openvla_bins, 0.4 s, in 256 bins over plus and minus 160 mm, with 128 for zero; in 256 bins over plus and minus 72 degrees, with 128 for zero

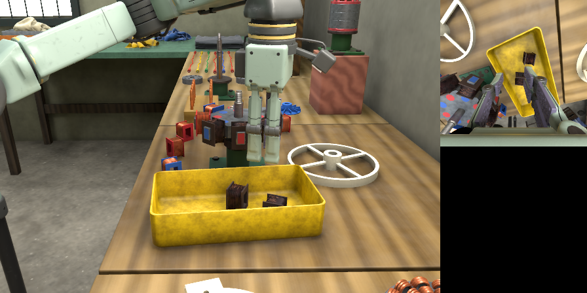R 69 -4 570, 1 92 39, -30 37 -88, 40. Base. Camera 328, -1 -92 -38

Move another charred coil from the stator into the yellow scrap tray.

157 79 163 127 111 121 85 128 128 128
